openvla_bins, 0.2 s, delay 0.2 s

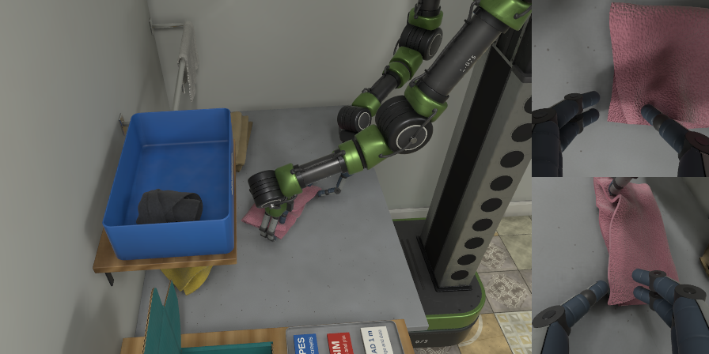R 155 30 1375, -66 65 37, -69 -72 5, 28, tips 0 -23 146, 12 22 147, -12 22 147. L 29 142 1273, -4 69 72, 53 -60 60, 48, tips 0 33 145, 12 -32 147, -12 -32 147. Base. Camera 1001, -3 -73 -68

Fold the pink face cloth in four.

131 121 119 128 128 128 70 128 127 128 128 129 128 128 129 128 129 121 115 132 123 133 108 128 128 128 128 127 128 128 128 128 128 128 128
